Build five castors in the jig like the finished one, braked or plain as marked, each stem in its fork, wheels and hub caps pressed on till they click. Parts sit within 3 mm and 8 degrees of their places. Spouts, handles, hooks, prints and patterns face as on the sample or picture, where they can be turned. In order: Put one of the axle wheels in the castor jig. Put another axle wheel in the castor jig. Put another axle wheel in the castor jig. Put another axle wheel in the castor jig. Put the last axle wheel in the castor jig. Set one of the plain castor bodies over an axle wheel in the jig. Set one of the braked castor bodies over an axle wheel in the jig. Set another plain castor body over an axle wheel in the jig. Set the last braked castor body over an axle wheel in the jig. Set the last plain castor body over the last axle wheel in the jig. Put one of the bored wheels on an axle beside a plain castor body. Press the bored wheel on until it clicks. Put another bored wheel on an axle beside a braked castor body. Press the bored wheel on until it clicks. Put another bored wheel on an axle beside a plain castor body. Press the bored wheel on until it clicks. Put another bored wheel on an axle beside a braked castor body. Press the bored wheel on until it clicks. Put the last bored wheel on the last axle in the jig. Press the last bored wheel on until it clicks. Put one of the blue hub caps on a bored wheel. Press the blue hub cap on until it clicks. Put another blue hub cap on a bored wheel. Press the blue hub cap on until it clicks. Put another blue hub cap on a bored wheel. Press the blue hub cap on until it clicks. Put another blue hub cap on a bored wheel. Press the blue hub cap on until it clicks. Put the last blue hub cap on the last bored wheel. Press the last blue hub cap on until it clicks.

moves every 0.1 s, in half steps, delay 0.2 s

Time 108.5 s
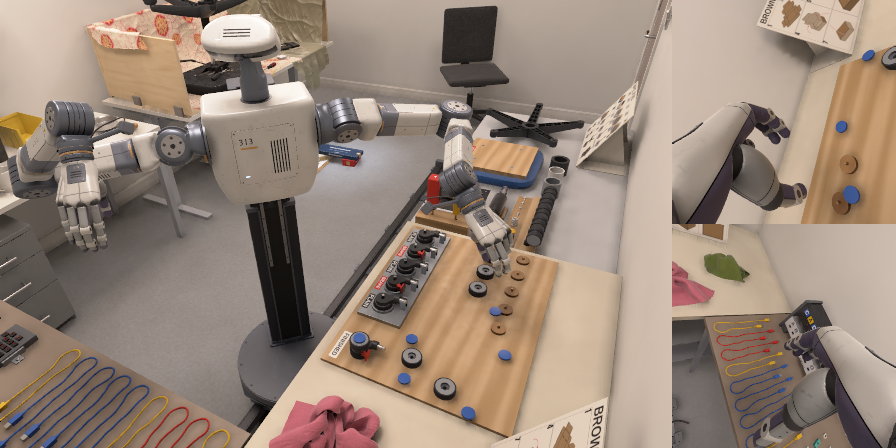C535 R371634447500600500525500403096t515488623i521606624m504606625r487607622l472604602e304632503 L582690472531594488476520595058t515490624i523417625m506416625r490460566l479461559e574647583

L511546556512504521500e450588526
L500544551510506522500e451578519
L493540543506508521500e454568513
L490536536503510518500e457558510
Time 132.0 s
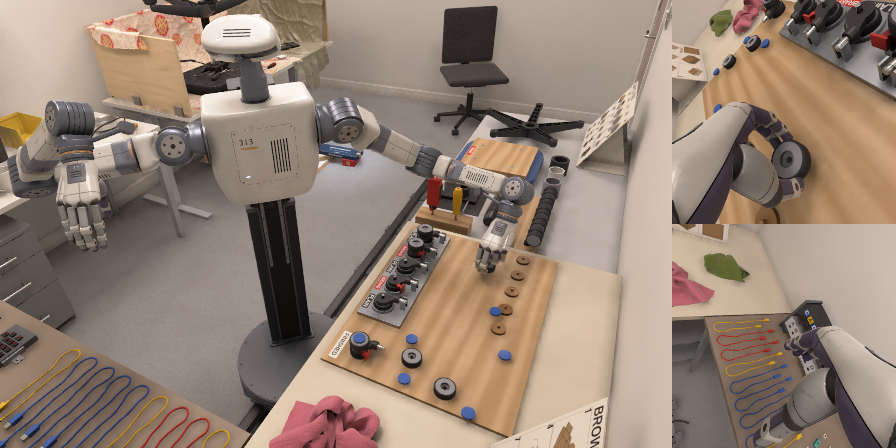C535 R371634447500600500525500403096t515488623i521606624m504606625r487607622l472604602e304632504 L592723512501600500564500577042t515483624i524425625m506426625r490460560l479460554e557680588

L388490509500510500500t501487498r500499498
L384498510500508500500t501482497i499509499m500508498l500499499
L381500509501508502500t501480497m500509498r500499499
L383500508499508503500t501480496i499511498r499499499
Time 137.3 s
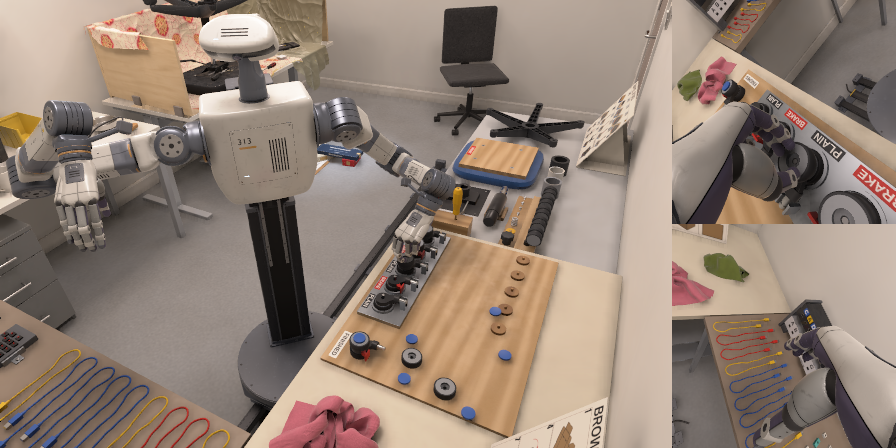C535 R370634447500600500525500403096t515488623i521606624m504606625r487607622l472604602e304632503 L535717517500600499576500565020t515471624i523436625m506435625r490460566l478461560e535688606

Lt501493499i500503500m500504499r500499498l501500498
Lt501487497i499506499m500506498r500500497l501500497
L506534504t501489498i499505499l501500498
L505524502t501495499i500502499m500499500r500501500l501500500
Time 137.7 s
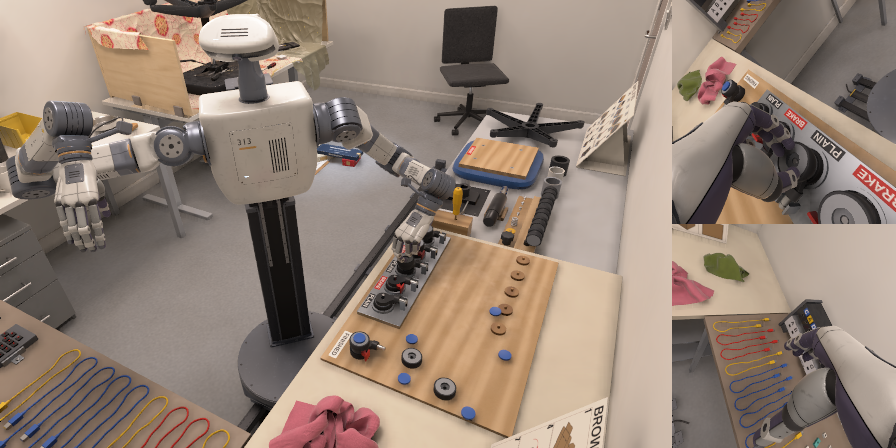C535 R369634447500600500525500403096t515488623i521606624m504606625r487607622l472604602e304633503 L535717517500600499576501565019t515471624i524435625m506437624r490460565l479461559e535688606

L502514499t501501500i500499500m500494501r500500502l500500502
L499506498t501504501i500498501m500492502
L499492496t500516501i500487501m500485502e498504494
L500476494500496500500t501525500i500477500m500481501
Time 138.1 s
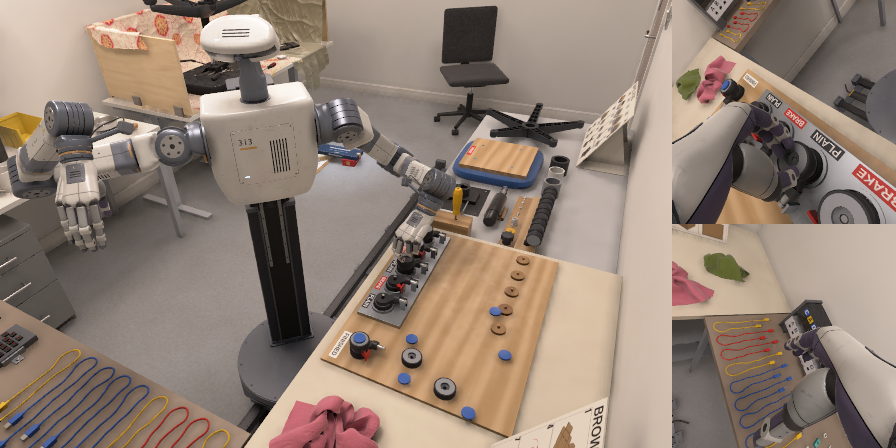C535 R370634447500600500525500403096t515488623i521606624m504606625r487607622l472604602e304632503 L535717517500600500576500566019t515470623i524435625m506436624r490460565l479461559e536688606

L502470471500494500500t500521500
L505476436500494500500t500508500i500492500
L510492404500494500500t500499500i500501500
L513502388
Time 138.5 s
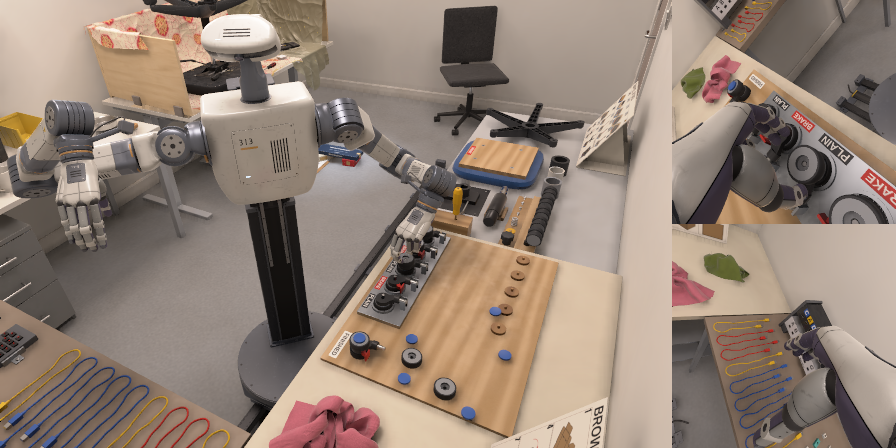C535 R370633447500600500525500403096t515488623i521606624m504606625r487607622l472604602e304632503 L535713513500600500574500567062t515493624i524413625m506417625r490460566l479461559e537688603

L511508384497494499500t500498500i500502500e549510398
L510510385e535514395
L510510385498494501500e523514393
L511510384500494500500e516510391
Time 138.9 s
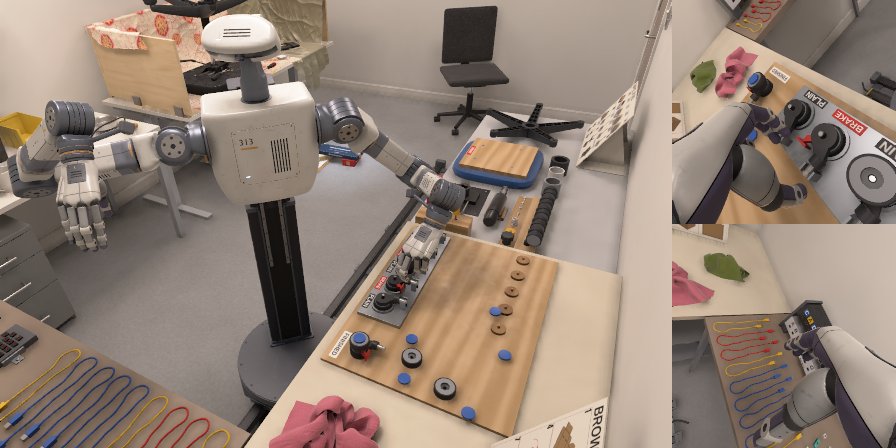C535 R371634447500600500525500403096t515488623i521606624m504606625r487607622l472604602e304632504 L538713492500600500571500570059t515490624i524416625m506416625r490460566l479461559e549689586

L511512384e507510390
L510512385497496499500e499510391
L510512387497496499500e492508394
L510510385497494499500
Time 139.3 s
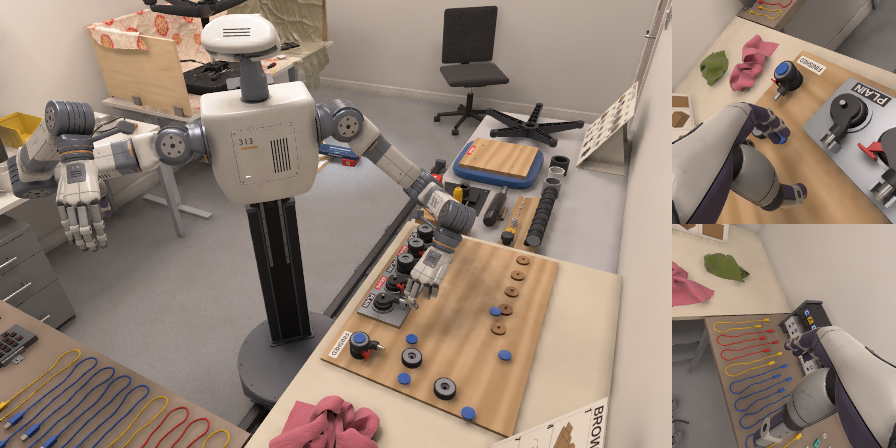C535 R371634447500600500525500403096t515488623i521606624m504606625r487607622l472604602e304632503 L540715470500600501569499572059t515490624i524416625m506416625r490460566l479461559e553691564

L510510385498494501500
L510512385498494501500
L511512384
L510512385499496498500
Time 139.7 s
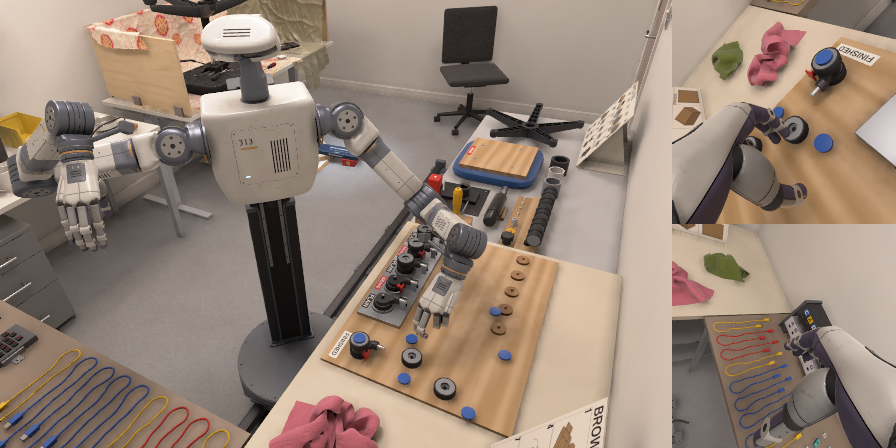C535 R370634447500600500525500403096t515488623i521606624m504606625r487607622l472604602e304632504 L542717447500600500567500575059t515490624i524416625m506416625r490460566l479461559e551692543

L509510389497496499500
L508510398497494499500
L506508421
L503506445
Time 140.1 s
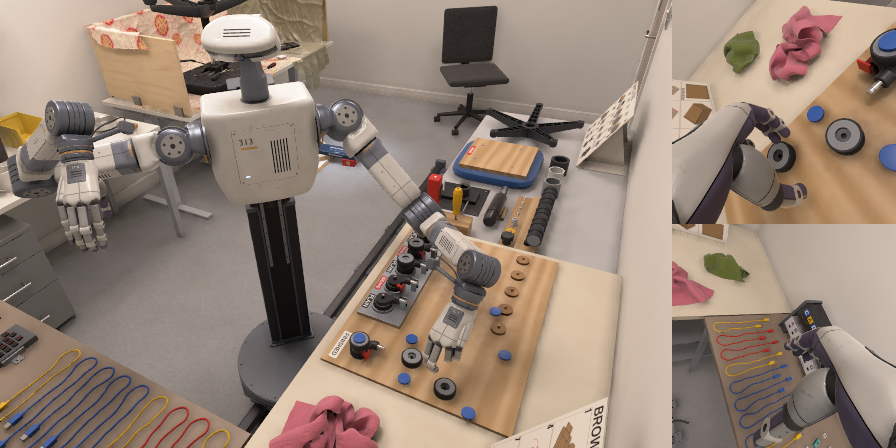C535 R370634447500600500525500403096t515488623i521606624m504606625r487607622l472604602e304632504 L544719426500600500565500576059t515490624i524416625m506416625r490460566l479461559e547687522

L501504470
L502502489
hold
hold
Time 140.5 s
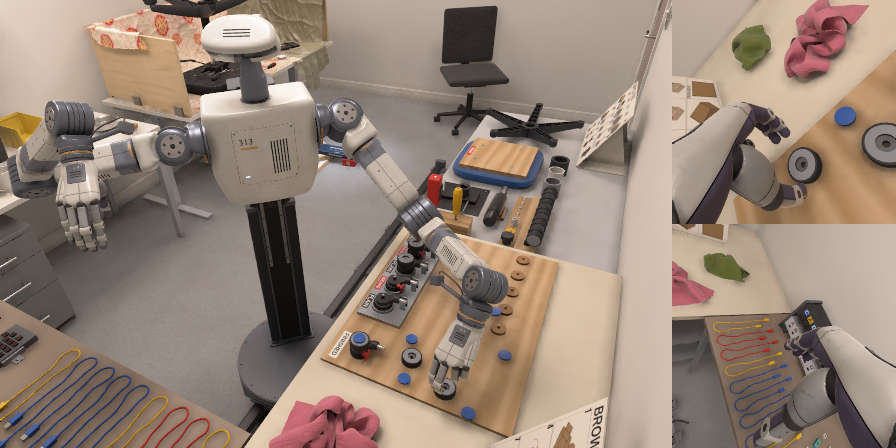C535 R370634447500600500525500403096t515488623i521606624m504606625r487607622l472604602e304632504 L545720416500600500564500577059t515490624i524416625m506416625r490460566l479461559e543681510

L500514500
L500526500501498502500
L500542500
L500546500
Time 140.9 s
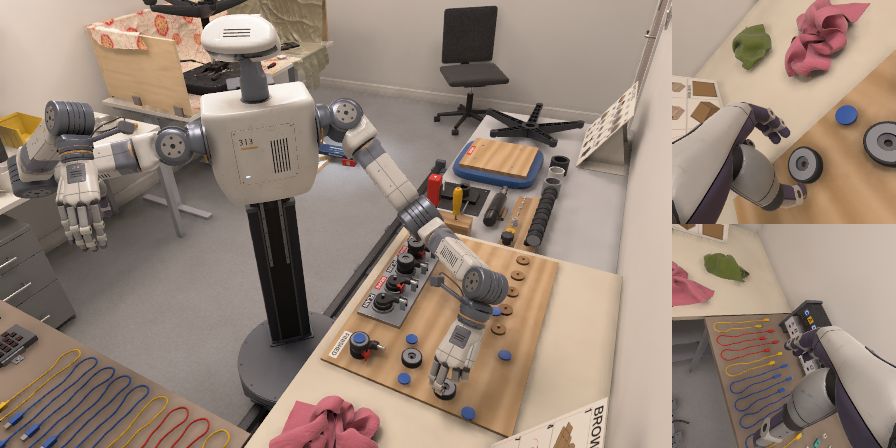C535 R370634447500600500525500403096t515488623i521606624m504606625r487607622l472604602e304632503 L545722416500600499563500577059t515490624i524416625m506416625r490460566l479461559e543681510

L500542500
L502530499t500494500i500506500m500506500
L502516499t500496500i500502500m500502500
L500508500t501485499i500507500m500507499r500499499l500500499
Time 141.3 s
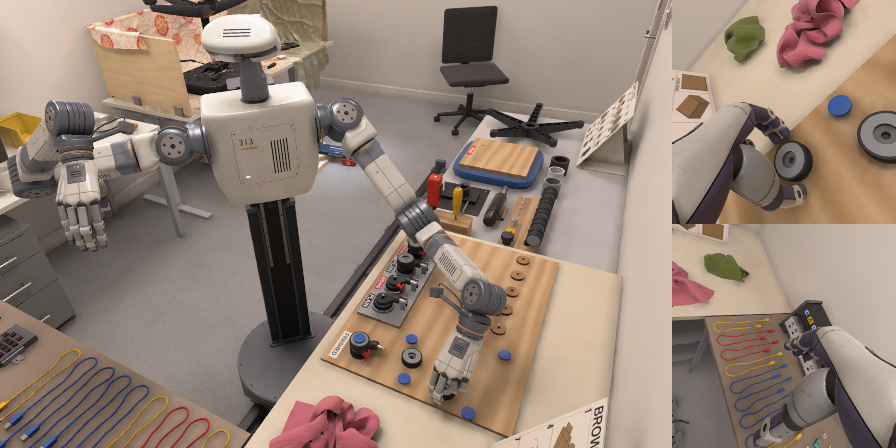C535 R371634447500600500525500403096t515488623i521606624m504606625r487607622l472604602e304632503 L545730416499600500563500578059t515490624i524416625m506416625r490460566l479461559e541683510

Lt500496500m500505500r500500501l500500501
Lt500497500i500505500m500505500r500500501l500500501
Lt500495500i500503500m500502500l501500500
Lt501479496i499508499m500507498r500500498l500500497
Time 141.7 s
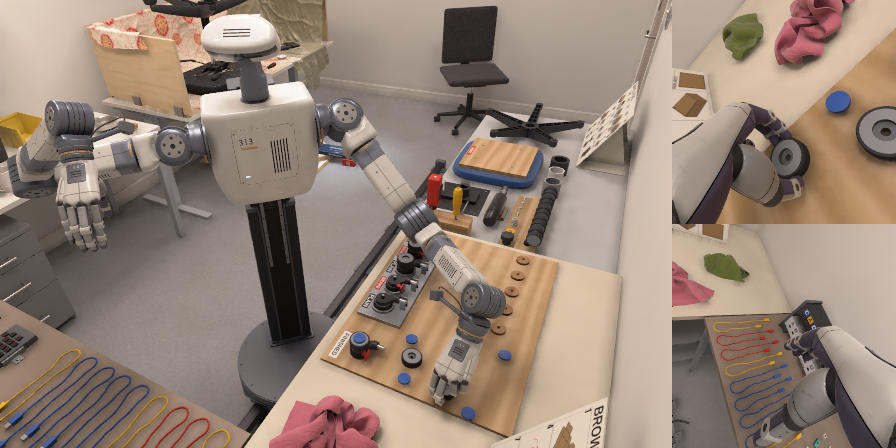C535 R370634447500600500525500403096t515488623i521606624m504606625r487607622l472604602e304632503 L545731415499600500563500578045t515482624i524422625m506423625r490460566l479461560e540683510

Lt503467490i499514497m500513496r500500497l501500497
L500490500t503466489i498517496m500515495r500500497
L500472500t503468490i498518496m500516495r500500497l501499497
L501448502500502500500t503471492i498518497r500500497
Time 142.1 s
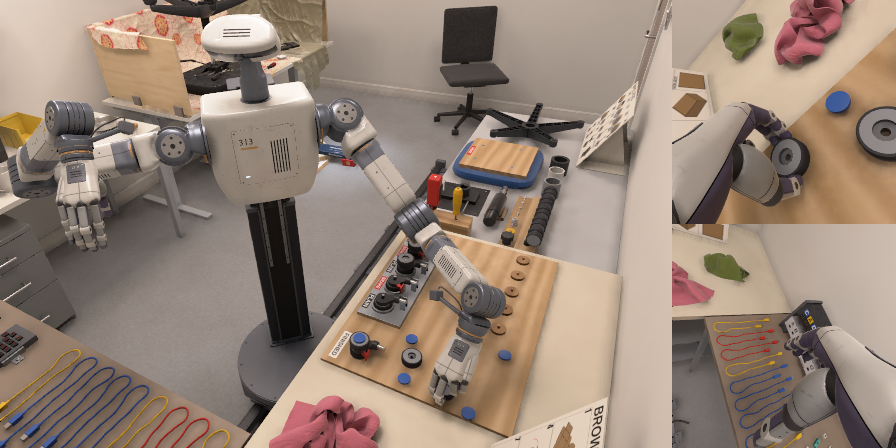C535 R371634447500600500525500403096t515488623i521606624m504606625r487607622l472604602e304632503 L545731416500600500563500578041t515479624i524422625m506423625r490460564l479461557e540683510

L498424507500504500500t503474493i499515498m500514497r500500497
L493424533500506500500t502478494i499513498m500511497r500500497l500500498
L484446570500506500500t502482496i499510498m500509498l500500498
L477478603502506499500t501486497i499509499m499507498r500499497l500500498
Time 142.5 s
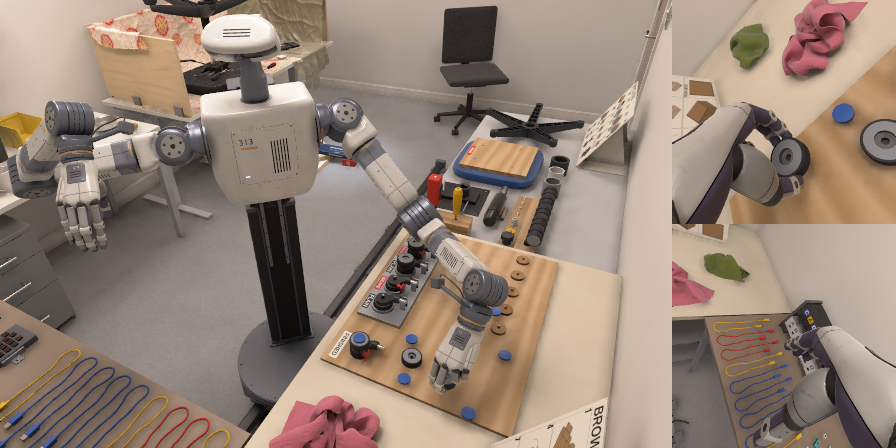C535 R371634447500600500525500403096t515488623i521606624m504606625r487607622l472604602e304632503 L545720416500600500564500577041t515480624i524423626m507424625r490460561l479460555e542682510

L472494618500508500500t501487498i499508499m499506499l500499498
L472500622501508502500t501487498i499507499
L472500622501506502500t502485497i499508499m500507498r499499499
L473502620503506501500t502482497i499509499m500508498l500499499e512524611
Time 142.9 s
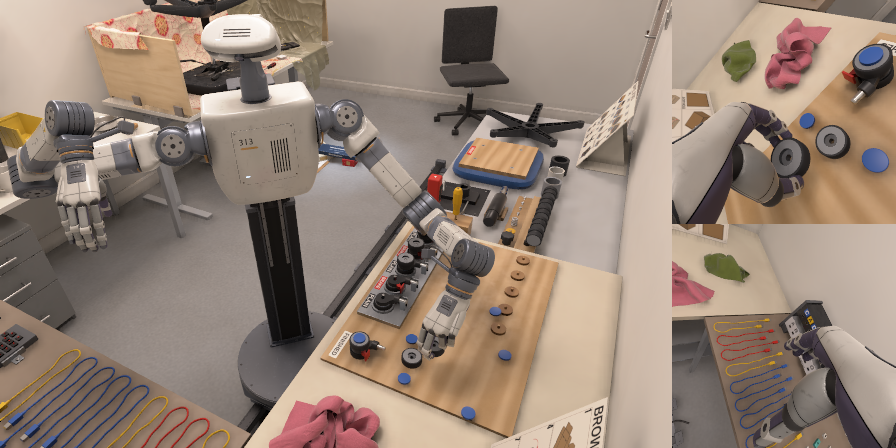C535 R371634447500600500525500403096t515488623i521606624m504606625r487607622l472604602e304632503 L541715436501600499568500574042t515481624i524423625m506424625r490459558l479459552e548688526

L472502622503506501500t502482496i499510499r500499499
L472502622503508501500t502480496m500508498r500499499
L474502621500508500500i499511498r500498499
L473502620501506502500t501482496e497496617
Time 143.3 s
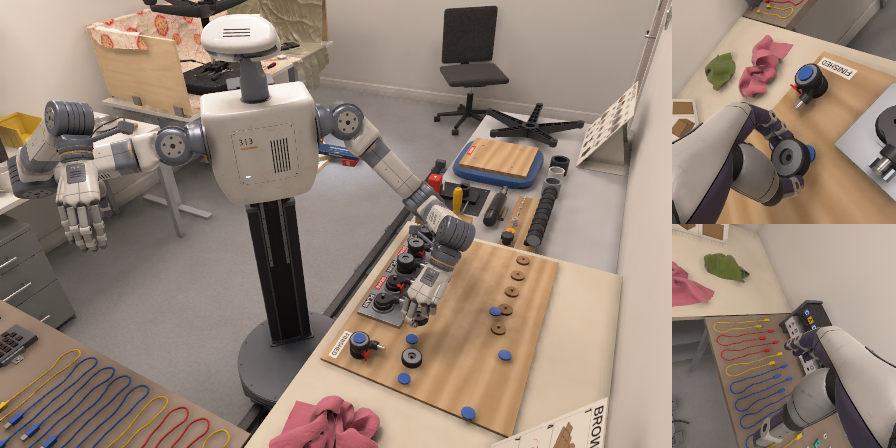C535 R371634447500600500525500403096t515488623i521606624m504606625r487607622l472604602e304632503 L535715459500600500570500571042t516480624i524423626m506424625r490458557l478458551e551693548

L472502622501506502500i499510498e489494618
L473502615503506501500e483490613
L475502608502506499500e481486606
L480500589
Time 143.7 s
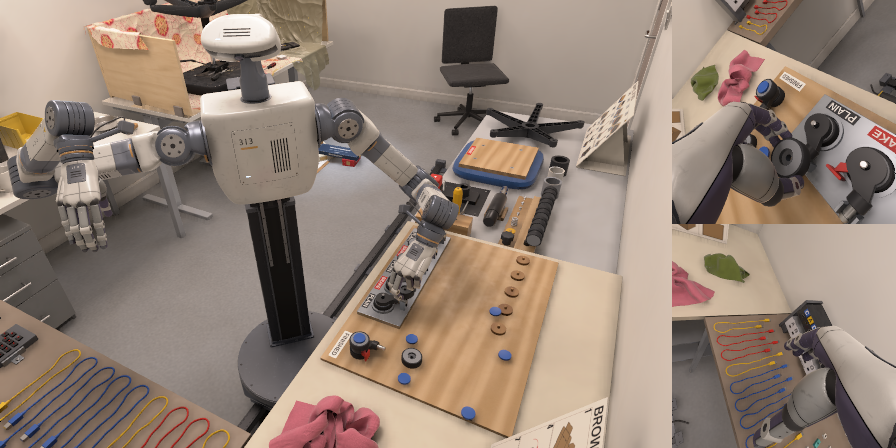C535 R371634447500600500525500403096t515488623i521606624m504606625r487607622l472604602e305633503 L530715483500600499574501568042t516480624i524423625m506424625r490457556l478458551e551693571

L485500561501504502500
L493500533t502481496
L499502513
L499502503502500499500
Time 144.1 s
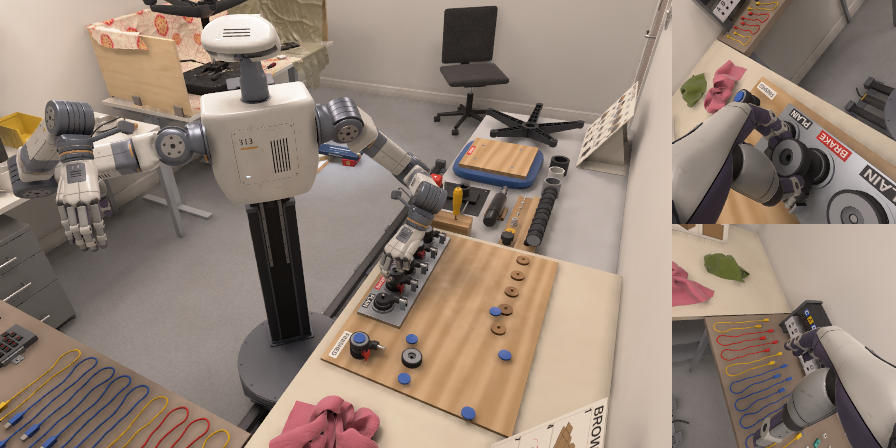C535 R370634447500600500525500403096t515488623i521606624m504606625r487607622l472604602e304632503 L526715498500600499576501566042t516480624i524423625m506424625r490457556l478458551e547690589

L500500500
hold
hold
L502508499
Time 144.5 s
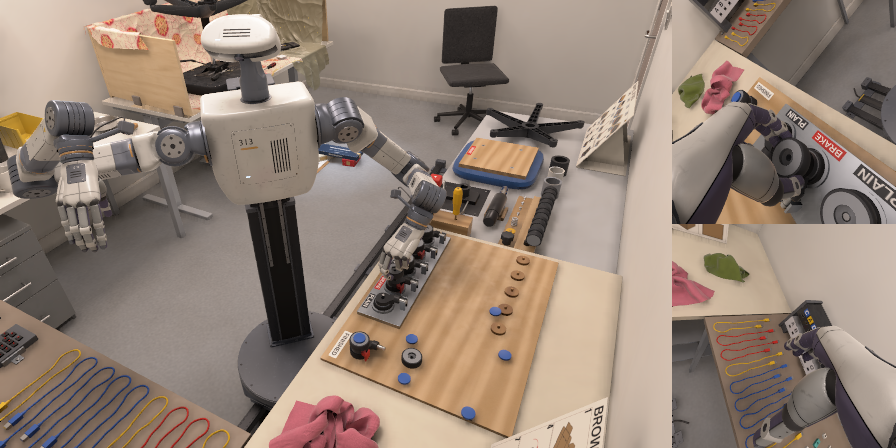C535 R371634447500600500525500403096t515488623i521606624m504606625r487607622l472604602e304632503 L526716499500600500576500565042t516480624i524423625m506424625r490457556l478458551e546690591

L502516499
L500524500
L500524500
L500518500
